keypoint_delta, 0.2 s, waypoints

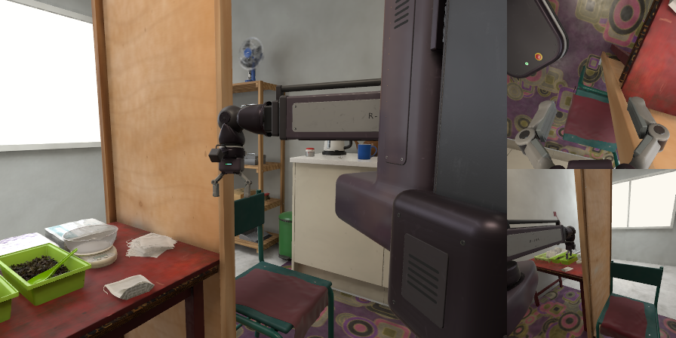R -57 165 744, -1 99 -16, -96 3 27, 70. Camera 375, 0 12 99, 100 1 0

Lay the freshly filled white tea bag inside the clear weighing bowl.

R473500470462509500468485515
